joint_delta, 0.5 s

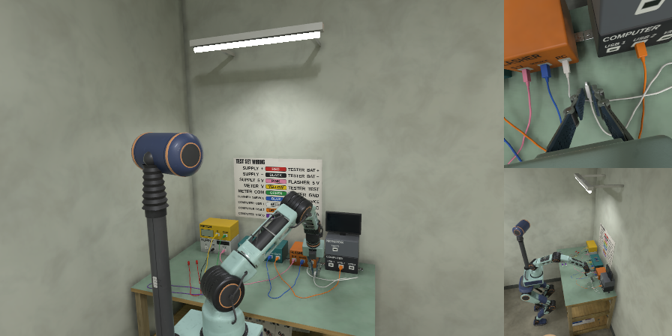R joints 37 53 33 81 -31 34 0, 694 -161 770, 37 2 -93, 6 -100 0, 18. Torso joints 234. Base. Camera -753 -421 1510, 92 37 -15, 37 -93 -3

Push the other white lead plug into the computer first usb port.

R499502496504498491503482 B500500500
